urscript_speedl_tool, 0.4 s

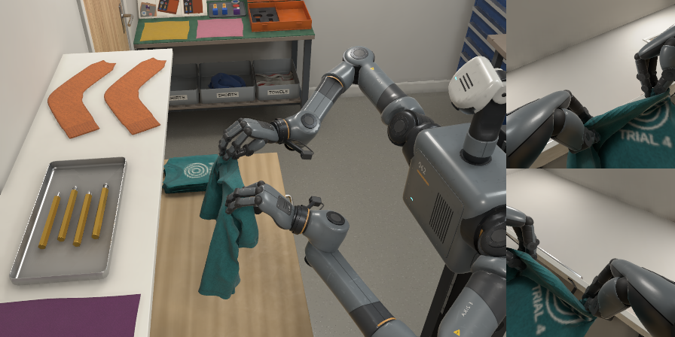R -75 766 982, -79 51 -34, -46 -86 -20, 0, tips 15 38 123, 24 48 124, 6 52 125, -13 48 121. L -55 780 830, -92 33 22, 34 94 2, 0, tips 18 -35 124, 24 -52 125, 6 -52 125, -13 -48 121. Base. Camera 1273, -1 64 77, 100 2 0

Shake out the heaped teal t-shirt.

speedl(in_tool([-0.023, -0.007, -0.009, 0.00, 0.00, 0.00]), a=5) # right
rq_move(255) # right
set_thumb([0.000, 0.000, 0.000]) # right
set_index([0.000, 0.000, 0.000]) # right
set_middle([0.000, 0.000, 0.000]) # right
set_ring([0.000, 0.000, 0.000]) # right
speedl(in_tool([0.026, -0.033, 0.003, -0.03, 0.01, 0.20]), a=5) # left
rq_move(255) # left
set_thumb([0.000, 0.000, 0.000]) # left
set_index([0.000, 0.000, 0.000]) # left
set_middle([0.000, 0.000, 0.000]) # left
set_ring([0.000, 0.000, 0.000]) # left
set_base([0.000, 0.000, 0.000])
